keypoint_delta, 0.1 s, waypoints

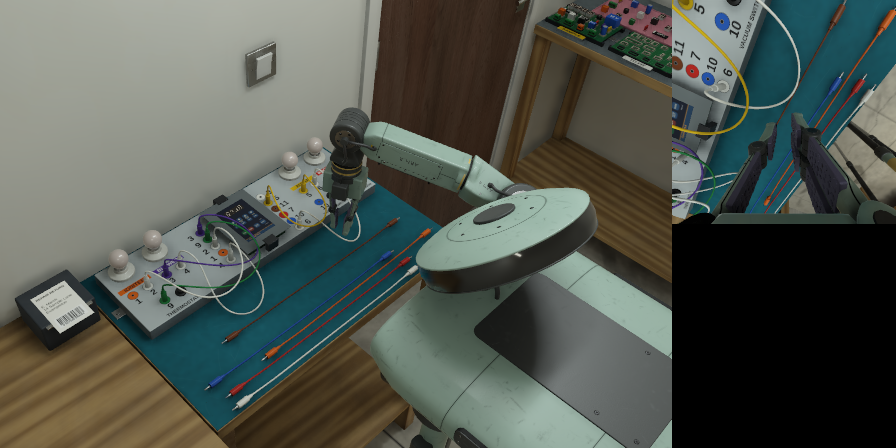R 62 1126 1148, -2 100 -4, 95 1 -30, 18. Base. Camera 2112, 3 70 71, 100 -5 0

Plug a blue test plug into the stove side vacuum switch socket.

R531502502503501506499500496 B500500500
